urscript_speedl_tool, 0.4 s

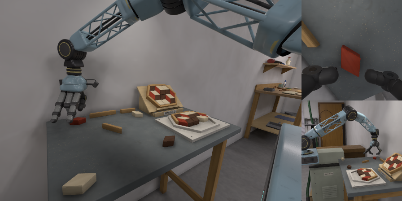R -335 236 623, 0 100 0, 4 0 -100, 40, tips 0 -33 158, 30 125 157, 0 30 160, -30 123 159. Base. Camera 295, 2 24 97, 100 -7 0

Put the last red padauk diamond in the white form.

speedl(in_tool([0.001, -0.002, 0.020, 0.00, 0.00, -0.05]), a=5)
rq_move(188)
set_thumb([0.000, 0.000, 0.000])
set_index([0.000, 0.000, 0.000])
set_middle([0.000, 0.000, 0.000])
set_ring([0.000, 0.000, 0.000])
set_base([0.000, 0.000, 0.000])
